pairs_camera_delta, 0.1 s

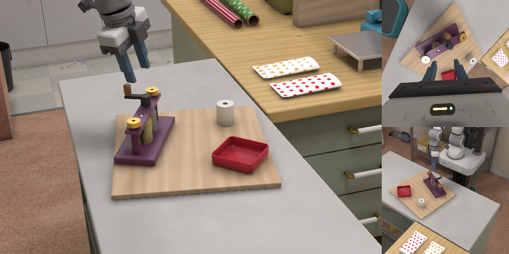R -111 -119 1323, 22 76 62, 50 -63 59, 42. Camera 708, -4 -88 -47

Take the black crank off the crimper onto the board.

position x=+4 y=+4 z=+18 rotation rx=-5.3 ry=-7.1 rz=-1.0
